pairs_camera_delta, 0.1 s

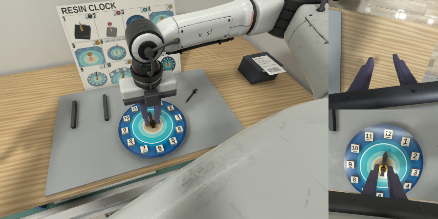R -38 33 492, -1 61 79, 96 -21 17, 22. L -498 111 349, 0 61 79, -82 45 -35, 50. Base. Head -32 52. Camera 471, 0 -62 -79

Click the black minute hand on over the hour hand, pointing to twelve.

R: position x=+0 y=-10 z=-13 rotation rx=+0.0 ry=+0.1 rz=-0.4 | L: position x=+0 y=+0 z=+0 | base forward=+0 left=+0 turn_left=+0.0
